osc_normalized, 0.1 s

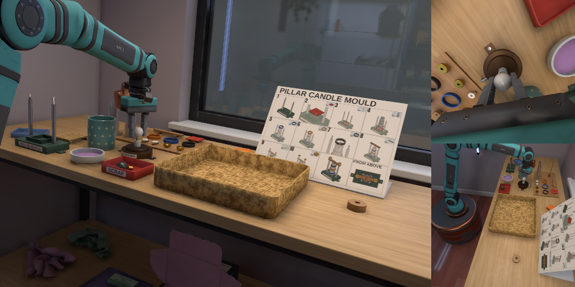R 798 114 76, 0 1 -100, -93 36 0, 33. Camera -238 -645 377, 88 40 -24, 43 -90 9

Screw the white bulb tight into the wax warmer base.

[0.002, 0.000, 0.000, -0.001, -0.003, -0.326, 0.58]
